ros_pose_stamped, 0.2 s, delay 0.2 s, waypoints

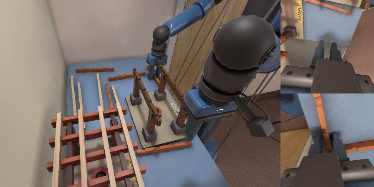R 188 -187 785, 0 0 -100, 100 2 0, 29. L 300 299 982, 0 0 -100, -100 2 0, 18. Base. Camera 515 464 1299, -27 -69 -68, -95 30 8
right_pose: {position: {x: 0.1883, y: -0.1867, z: 0.7850}, orientation: {x: -0.699, y: -0.715, z: 0.001, w: 0.001}}
right_gripper: {position: 0.0291}
left_pose: {position: {x: 0.3002, y: 0.2992, z: 0.9821}, orientation: {x: 0.701, y: -0.713, z: -0.001, w: 0.002}}
left_gripper: {position: 0.0179}
base: {forward: 0.0000, left: 0.0000, turn_left: 0.000}

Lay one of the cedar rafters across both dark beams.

right_pose: {position: {x: 0.1883, y: -0.1867, z: 0.7790}, orientation: {x: -0.701, y: -0.713, z: -0.001, w: 0.000}}
right_gripper: {position: 0.0001}
left_pose: {position: {x: 0.2997, y: 0.2998, z: 0.9813}, orientation: {x: 0.701, y: -0.713, z: -0.001, w: 0.002}}
base: {forward: 0.0004, left: 0.0002, turn_left: 0.000}
